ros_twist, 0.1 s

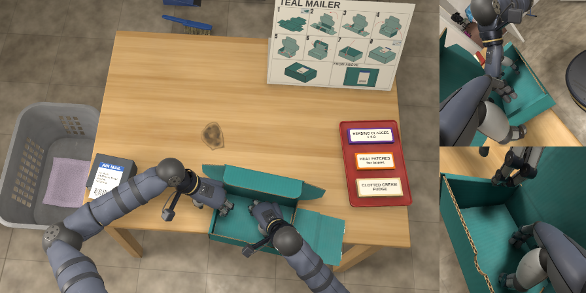R 435 -81 759, 2 1 -100, 91 42 2, 55, tips 15 11 124, 24 81 125, 6 82 125, -10 40 66, -22 39 59. L 448 61 843, 0 0 -100, 18 98 0, 49, tips 15 -14 125, 23 -79 126, 6 -79 125, -10 -41 67, -21 -39 59. Base. Camera 95 11 2124, 39 3 -92, 5 -100 -1

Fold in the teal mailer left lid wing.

right_twist: {linear: {x: -0.002, y: 0.001, z: -0.034}, angular: {x: 0.00, y: 0.00, z: 0.00}}
right_gripper: {position: 0.055}
right_thumb: {thumb_x: 0.000, thumb_y: 0.000, thumb_z: 0.000}
right_index: {index_x: 0.000, index_y: 0.000, index_z: 0.000}
right_middle: {middle_x: 0.000, middle_y: 0.000, middle_z: 0.000}
right_ring: {ring_x: 0.000, ring_y: 0.000, ring_z: 0.000}
right_little: {little_x: 0.000, little_y: 0.000, little_z: 0.000}
left_twist: {linear: {x: 0.001, y: 0.000, z: 0.003}, angular: {x: 0.00, y: 0.00, z: 0.00}}
left_gripper: {position: 0.049}
left_thumb: {thumb_x: 0.000, thumb_y: 0.000, thumb_z: 0.000}
left_index: {index_x: 0.000, index_y: 0.000, index_z: 0.000}
left_middle: {middle_x: 0.000, middle_y: 0.000, middle_z: 0.000}
left_ring: {ring_x: 0.000, ring_y: 0.000, ring_z: 0.000}
left_little: {little_x: 0.000, little_y: 0.000, little_z: 0.000}
cmd_vel: {linear: {x: 0.000, y: 0.000}, angular: {z: 0.00}}
